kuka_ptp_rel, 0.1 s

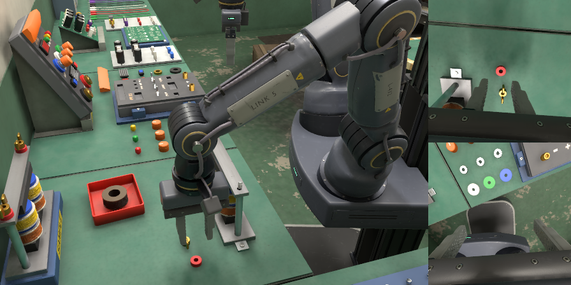R joints -26 9 7 98 -18 84 36, 360 -112 233, 0 0 -100, 0 -100 0, 110. L joints 17 18 -7 96 -19 59 93, 424 402 74, 0 -1 -100, 96 29 0, 38. Torso joints 397. Base. Camera 378 906 604, 2 -84 -55, -100 -2 0

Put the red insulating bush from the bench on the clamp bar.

L: PTP_REL {A1 0.09, A2 0.49, A3 -0.24, A4 0.21, A5 -0.17, A6 -0.67, A7 0.35}
